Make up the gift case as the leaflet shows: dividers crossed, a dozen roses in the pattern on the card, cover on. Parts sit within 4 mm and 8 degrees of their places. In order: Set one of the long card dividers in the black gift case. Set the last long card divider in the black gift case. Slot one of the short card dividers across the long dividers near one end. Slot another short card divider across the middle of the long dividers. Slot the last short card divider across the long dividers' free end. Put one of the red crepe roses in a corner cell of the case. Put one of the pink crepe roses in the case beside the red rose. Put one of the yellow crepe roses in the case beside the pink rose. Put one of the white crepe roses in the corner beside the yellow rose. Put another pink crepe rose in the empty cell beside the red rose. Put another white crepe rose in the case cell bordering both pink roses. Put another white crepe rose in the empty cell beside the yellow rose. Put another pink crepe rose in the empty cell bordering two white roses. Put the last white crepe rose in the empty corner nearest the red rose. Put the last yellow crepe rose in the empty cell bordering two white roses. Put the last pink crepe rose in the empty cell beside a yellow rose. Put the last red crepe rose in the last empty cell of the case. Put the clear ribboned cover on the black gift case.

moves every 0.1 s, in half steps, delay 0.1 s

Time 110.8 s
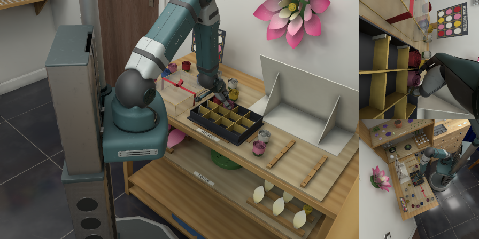C537 R560702553559581500501500600032t514515624i515579626m506544570e515574503

R500488500m500500502
R500466500
R499452502
R499448506500498500500m500500501
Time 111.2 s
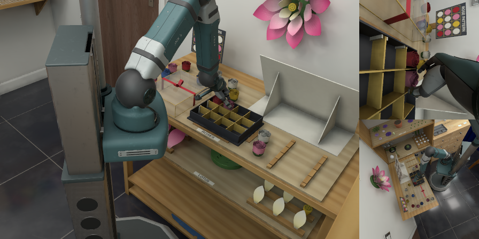C537 R560701553559581500501500600032t515514624i515580626m506543573e514572501

R494458526501494498500
R485474556500488496500
R477490582500484496500
R474498596500482496500
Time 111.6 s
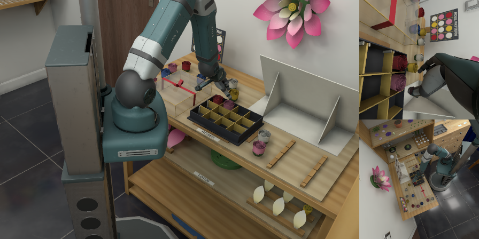C537 R559691559560580503497499600032t515514624i515580626m506543574e509567499

R471502601500482496500
R469502605500482496500
R469502605503482495500
R467502604503482495500
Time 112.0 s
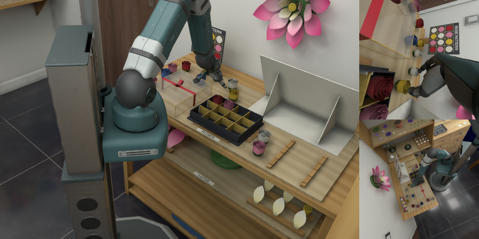C537 R554691580561578510484500599032t515514624i515580626m506543574e507572507

R467502604503484495500
R467502604503484495500
R467502604503484495500
R468502602503486495500
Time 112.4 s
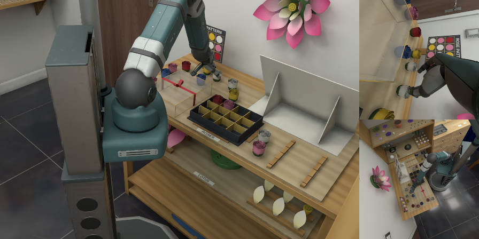C537 R548691602563576519472499596032t515514624i515580626m506543574e504580515

R470502603503486495500
R470502603503486495500
R470504598502488497500
R472510590502490497500
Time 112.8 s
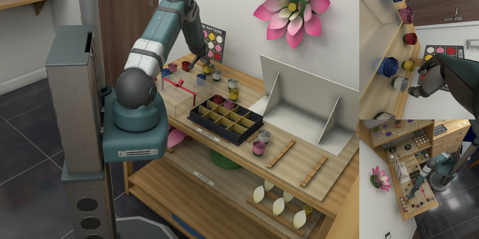C537 R543692621563573525464499593032t515514624i515580626m506543574e501591524

R477518567502492497500
R486524536
R493520512501498498500
hold
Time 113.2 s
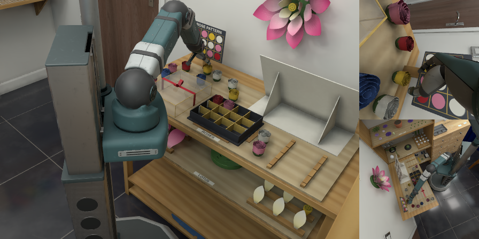C537 R538695638563572530458500591032t515514624i515580626m506543574e499602529

hold
R500500500
hold
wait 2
R505504503t500497500i501502500
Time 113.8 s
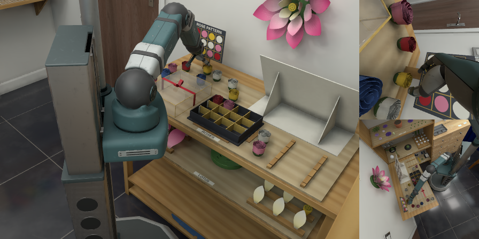C537 R538696638563572530457500590032t515514624i515580626m506543574e499604530

R510512506
R517526507502502501500t500498500i500501500
R518534508
R512530507500502500500
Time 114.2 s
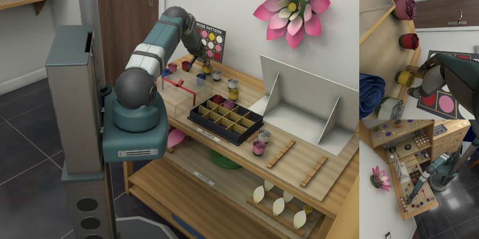C537 R541700639563572530458499591036t515512624i515582626m506543574e500607531

R503522502
R500512500
hold
hold
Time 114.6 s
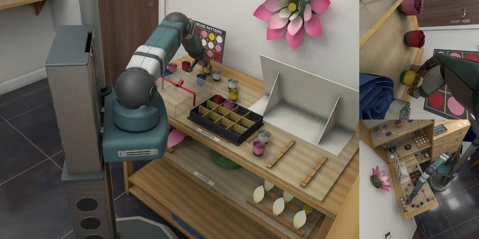C537 R542704640563572529459499591035t515512624i515582626m506543574e501612532

hold
hold
hold
R498498499
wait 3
Rt500506500i500495500
hold
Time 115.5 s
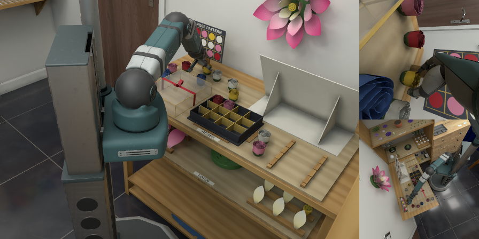C537 R541704640563572529458499591035t515512624i515581626m506543574e501612532

Ri500495500
Rt500504500i500495500
Rt500501500i500498500
Rt500503500i500496500m500500498
Rm500500497
Rt500505499i500495499m500500497
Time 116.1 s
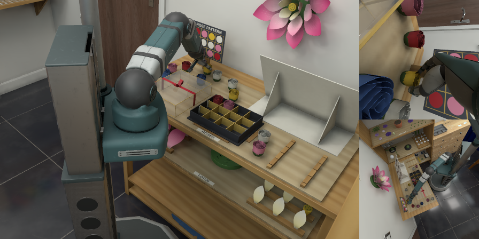C537 R541704640563572529458499591028t515517624i515576626m506543574e501612532

R497492498t500506499m500500497
R490480494500498500500i501495499m500500497
R483456493
R482432492t500504500
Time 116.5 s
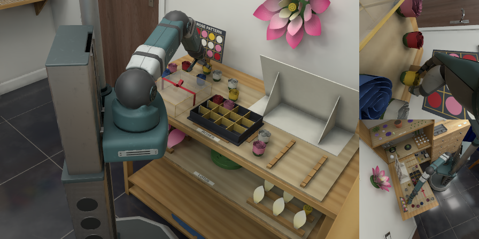C537 R541702640563572530458499591026t515518624i515575625m506543570e500610531

R490424485
R503434472500502500500
R517454447500504500500
R530476420500508500500
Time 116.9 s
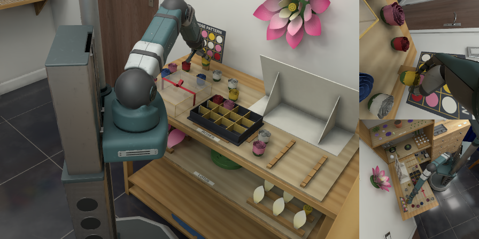C537 R538688636563571530458499591025t515518624i515574625m506543569e499597527

R538490399500510500500
R542498393499512502500
R541500392499512502500
R542500393500514500500
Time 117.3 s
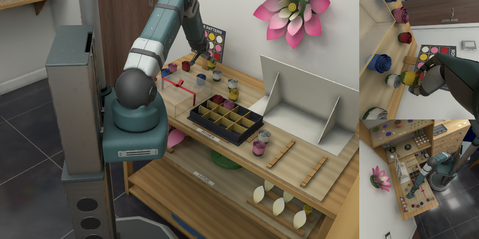C537 R545685617565571526464499593025t515519624i515573625m506543569e501583519

R542498393498514499500
R542498393498514499500t501504500i500497500m500501499
R543500391498516499500
R543500391500516500500
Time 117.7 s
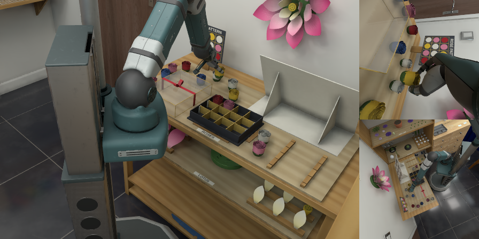C537 R552685598567571521472499596024t515519624i515573625m506543569e504574510

R545498392499518502500t500505499i500496499
R545498392499518502500
R543498391498518499500
R542500393498518499500
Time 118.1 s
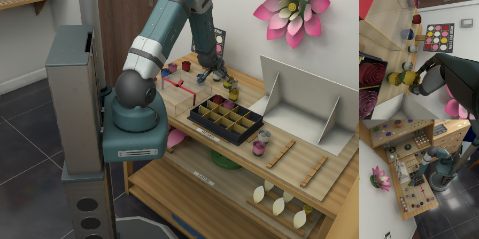C537 R560685575568572513483498599024t516520624i515573625m506544568e508568502

R543500395500520500500
R542504397500520500500
R534518415498516499500
R522538446498510499500
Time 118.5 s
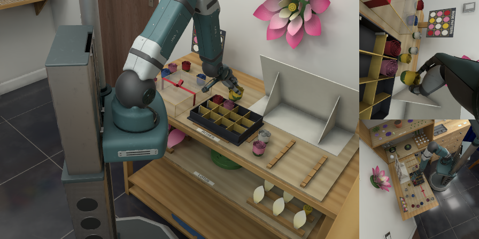C537 R568685554570572504496498600023t516521624i515573625m506544568e511564494

R512556475500506500500
R508568491
R502564497
R501548498
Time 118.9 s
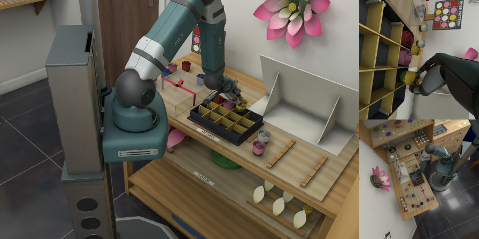C537 R571693544570572499503499600023t515521624i515573625m506544568e518571497

R500528500
hold
hold
hold
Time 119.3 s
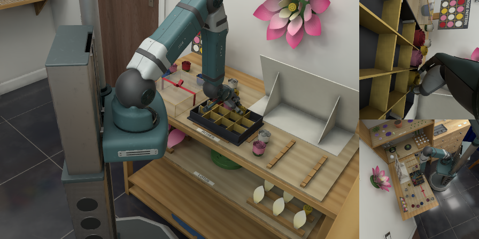C537 R572702543570571498503499600023t516521624i515573625m506544568e522577500

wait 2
Rt500502500i500498500
Rt500499500i500500501
Rt500498500i500502500
Rt500496500i500504500
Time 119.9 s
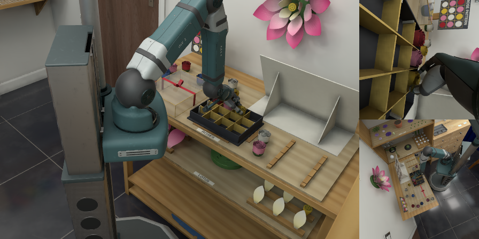C537 R571702543570571499503499600023t515520624i515573625m506544568e522577500

Rt500496500i500505500
Rt500496500i500503500
Ri500502500m500500503
Rt500498500m500499505
Ri500501500
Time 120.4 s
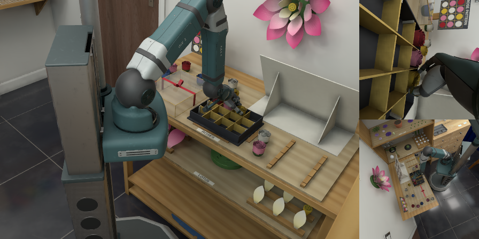C537 R571702543570571499503499600031t515515624i515578625m506544568e522577500

Rm500500503
R500488500m500500502
R500466500
R501450498
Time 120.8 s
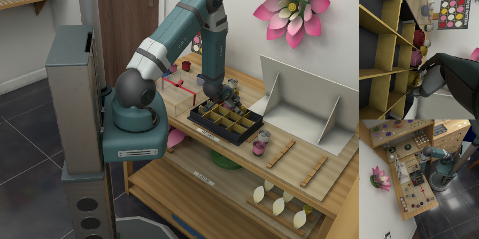C537 R572701543570571499503499600032t515514624i515579625m506543573e521576500

R503450495502504504500
R506462490506510510500
R511476481510518515500
R515488474512524519500
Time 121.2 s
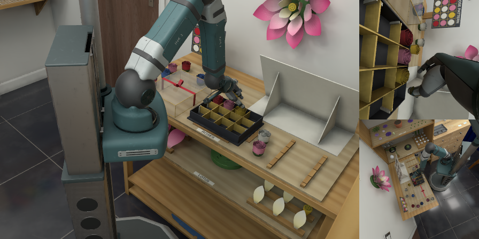C537 R572692542568574498507497600032t515514624i515579625m506543574e517568494

R519494472516528521500
R519496472516528521500
R520498470516528521500
R518498469516530521500
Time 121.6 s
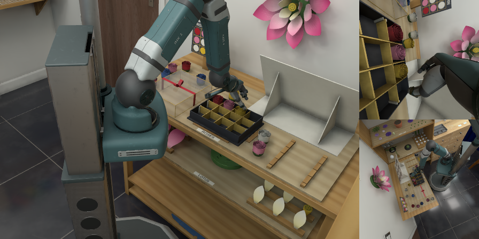C537 R575691537555583494526489596032t515514624i515579625m506543574e517566490

R518498469516530521500
R518500469516530521500
R520500470517530519500
R518500469517530519500
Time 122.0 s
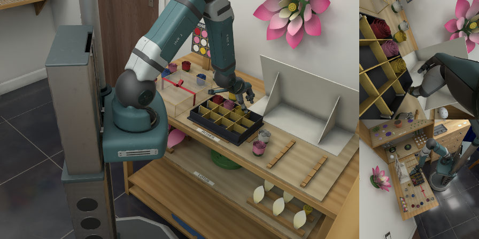C537 R578691531541591494548484586032t515514624i515579625m506543574e519565486

R519498467518530517500
R518500469516530516500
R518500469516530516500
R518500469516530516500
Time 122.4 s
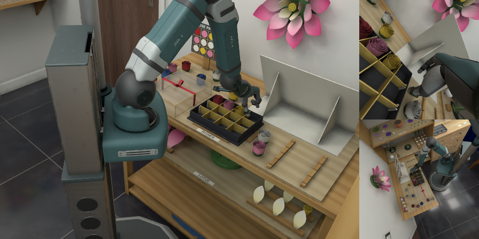C537 R581691525528596499567482572032t515514624i515579625m506543574e521564483

R518500466518532517500
R518500466518532517500
R517500468516530516500
R517500468517530515500
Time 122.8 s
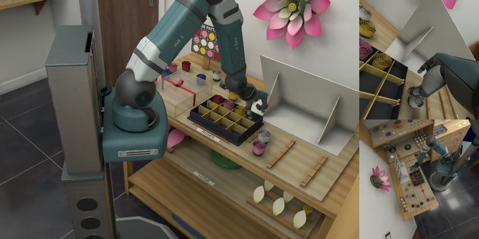C537 R584691519516599506584483552032t515514624i515579625m506543574e522564479

R518502466517532515500
R518502466517532515500
R518502466518532513500
R516502465518532513500
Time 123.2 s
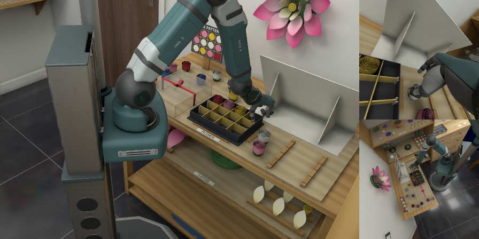C537 R587691513507598516595488530032t515514624i515579625m506543574e524564476

R515504467517532515500
R517506468516530512500
R516510470515528511500
R511516477511522509500
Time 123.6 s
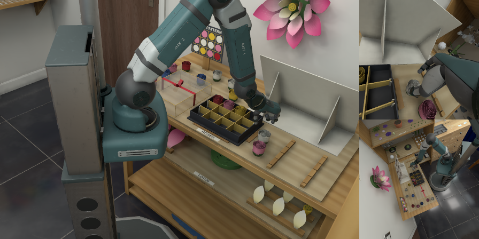C537 R590692507503596527600495506032t515514624i515579625m506543574e526564473

R506522485507514504500
R502520492
R500510496500502500500
hold
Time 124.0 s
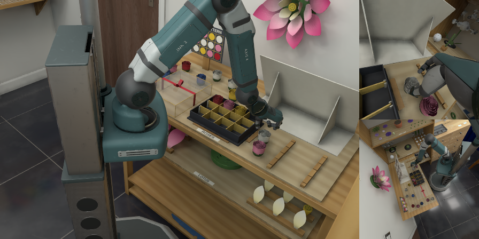C537 R591696504502594533600499495032t515514624i515579625m506543574e529567472

R500500500500500500500
hold
hold
hold
R501514503t500497500i500503500
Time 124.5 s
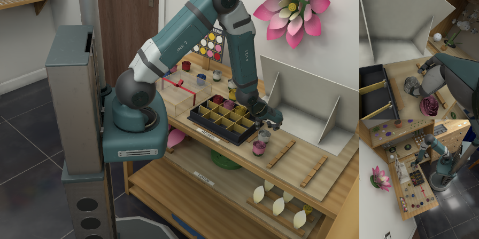C537 R591696504502594533600499495032t515514624i515579625m506543574e529567472

R501528505500498500500
R501538505t500498500
R501534503
R500522500
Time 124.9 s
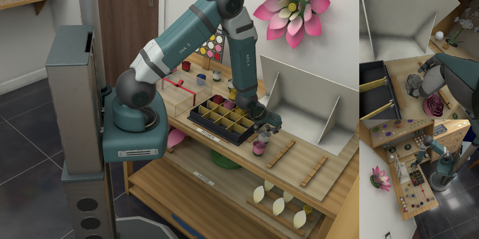C537 R592701504502594533600499495035t515512624i515582625m506543574e533570474

hold
hold
hold
Rt500506500i500495500
hold
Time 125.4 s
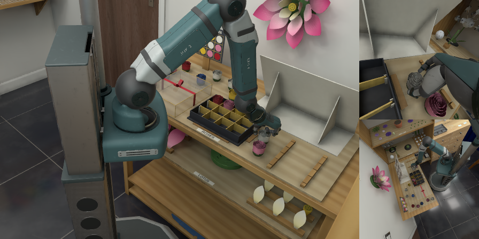C537 R592704504502594533600499495036t515512624i515582625m506543574e534573475

Ri500495500
Rt500504500i500495500
Ri500495500
Rt500501500i500498500
Rt500503500i501497500m500500498
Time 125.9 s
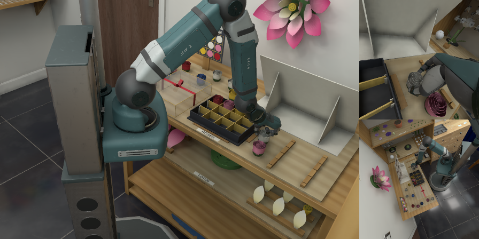C537 R592704504502594533600499495027t515517624i515576625m506543574e534573475

Rt500505499i501496499m500500497
Rm500500497
Rm500500497
R500492500i500496500
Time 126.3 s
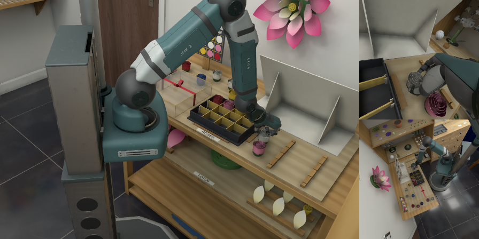C537 R592704504502594533600499495026t515518624i515575625m506543571e534573475

R500476500m500500498
R500452500
R500426500
R497420512500498500500
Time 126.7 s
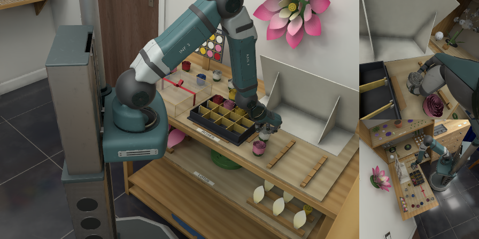C537 R592699504502594533600499495025t515519624i515575625m506543569e531569473

R492436533500492500500
R485460561500486500500
R478480589500480500500
R474494603500478500500
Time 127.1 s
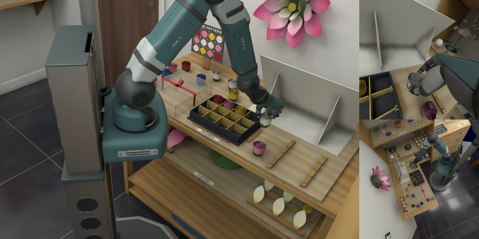C537 R590686511501594533600499501025t515519624i515574625m506543569e522561473

R475502606500478500500
R479516583500484500500
R485538549502490501500
R493556524
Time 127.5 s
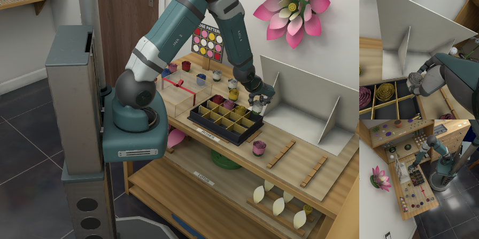C537 R586685529496594533599499514025t515519624i515574625m506543569e520563481

R497568510t501504500i500496499
R499562502
R498546499
R498526499
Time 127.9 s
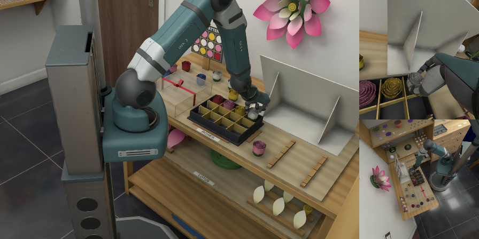C537 R584699533495594533599499517024t515519624i515573625m506543569e527571487

R500510500
hold
R501500498
hold
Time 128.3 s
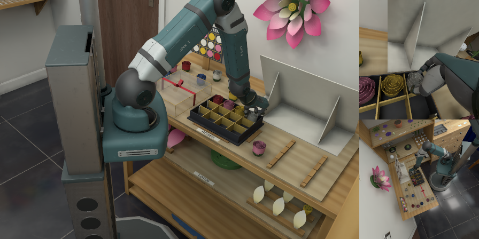C537 R584702533495594533599499517023t516520624i515573625m506543569e529574488

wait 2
Rt500502500i500499500
Rt500499500i500501500
Rt500498500i500502500
Rt500495500i500504500
Ri500504500
Rm500500501
Rt500498500i500502500m500500503
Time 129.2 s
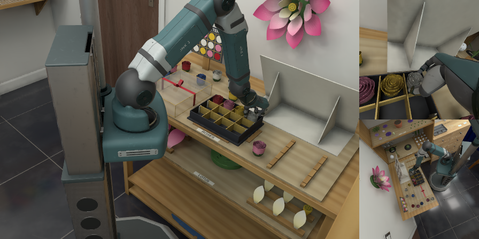C537 R584702533495594533599499517028t516517624i515576625m506543569e529574488

Rm500500504
R500488500i500501500m500500504
R500466500
R496450502498498499500
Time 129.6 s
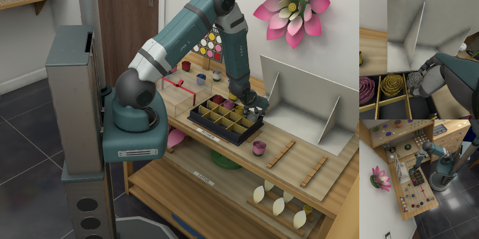C537 R584702533495594533599499517032t515514624i515578625m506543573e529573487

R493448508498496499500
R482458522497488498500
R467474541492478493500
R453488556491470492500m500500501
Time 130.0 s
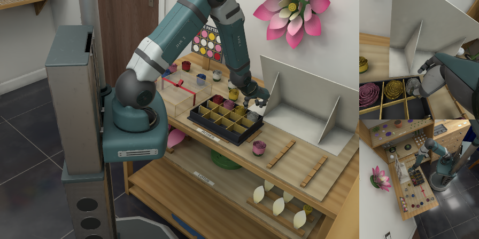C537 R583692535495595532598498521032t515514624i515579625m506543574e523567485

R445496565489466491500
R443500569490464489500
R442500570490464489500
R442500570490464489500
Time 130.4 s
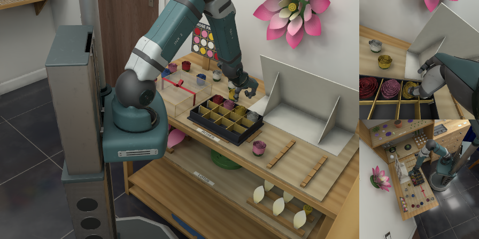C537 R574690545495597524591495540032t515514624i515579625m506543574e517566490

R442500571491464488500
R441500569493466489500
R441500569493466489500
R438502570491464488500
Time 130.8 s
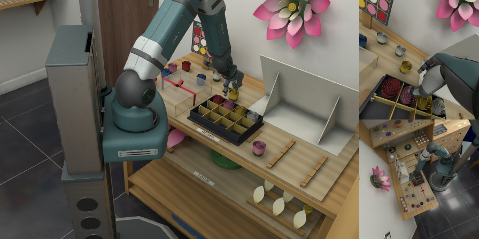C537 R563691559498599516577491563032t515514624i515579625m506543575e513567496

R438502570491464488500
R438500570494466487500
R438498570494466487500
R436500569494466487500
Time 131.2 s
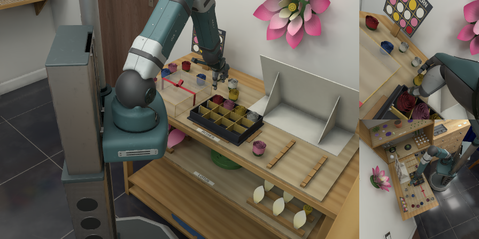C537 R549691575505599509555490583032t515514624i515579625m506543575e507569503

R435500571495466485500
R435500571495464485500
R435502571495464485500
R436502574496466484500
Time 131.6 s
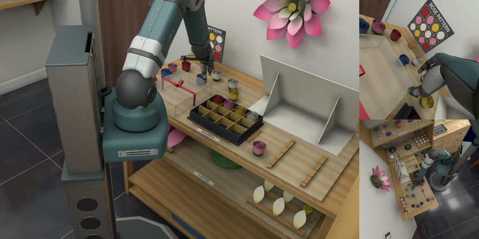C537 R537691589513599506531490594032t515514624i515579625m506543575e502572509

R434502573496466484500
R433500574496466484500
R431500573496466484500
R430500575498466483500
